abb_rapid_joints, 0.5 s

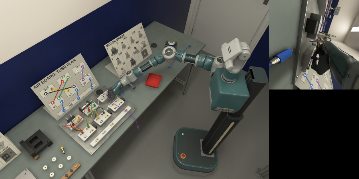R joints 84 21 -117 53 34 12 -6, 810 -44 871, 88 1 -48, 0 100 2, 1, tips 14 35 107, 18 57 109, 7 45 62, -10 43 56, -22 41 51. Torso joints 654. Base. Camera 472 842 2100, 9 -61 -79, -99 -15 0
MoveAbsJ [84.3,21.4,-117.1,52.5,34.3,11.7,-6.0], vmax, fine, tool0;
g_MoveTo 1.1;
Set_thumb [14.1,34.9,106.5];
Set_index [18.2,56.9,109.3];
Set_middle [6.6,45.1,62.4];
Set_ring [-10.2,42.9,55.6];
Set_little [-21.8,41.5,50.9];
Set_torso [654.5];
Set_base [0.0,0.0,0.0];

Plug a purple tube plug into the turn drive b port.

MoveAbsJ [84.3,21.7,-116.7,53.1,34.2,11.4,-6.3], vmax, fine, tool0;
g_MoveTo 18.3;
Set_thumb [16.9,24.2,106.6];
Set_index [16.5,71.9,107.5];
Set_middle [6.6,42.8,73.0];
Set_ring [-10.1,41.1,63.0];
Set_little [-20.8,39.5,57.9];
Set_base [0.1,0.0,0.0];
